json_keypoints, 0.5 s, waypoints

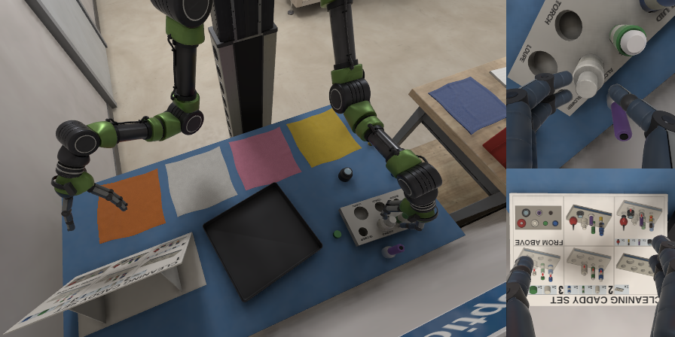R 390 -656 1057, 55 0 -83, -8 100 -5, 126, tips 0 -75 146, 12 74 147, -12 74 147. L 720 212 929, -5 -5 -100, 87 49 -7, 40, tips 0 29 145, 12 -28 146, -12 -28 147. Base. Camera 765 -294 1738, -44 15 -88, 37 93 -3
{"right": {"points": [323.4, -656.5, 1156.9, 395.4, -728.9, 1060.4, 383.9, -583.4, 1053.4], "thumb": [0.0, -74.9, 145.6], "index": [11.5, 73.6, 146.7], "middle": [-11.5, 73.6, 146.7]}, "left": {"points": [725.7, 217.9, 1048.7, 745.9, 226.8, 926.9, 694.0, 197.2, 930.9], "thumb": [0.0, 29.0, 145.5], "index": [11.5, -27.9, 146.3], "middle": [-11.5, -28.1, 146.5]}, "base": [0.0, 0.0, 0.000]}

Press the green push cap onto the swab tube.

{"right": {"points": [323.2, -656.4, 1156.9, 395.3, -728.8, 1060.5, 383.9, -583.3, 1053.4]}, "left": {"points": [707.6, 153.6, 1070.9, 731.1, 163.6, 949.8, 677.4, 136.7, 952.1], "thumb": [0.0, 28.2, 145.2], "index": [11.5, -27.5, 146.3], "middle": [-11.5, -28.9, 146.1]}, "base": [0.1, 0.0, 0.000]}
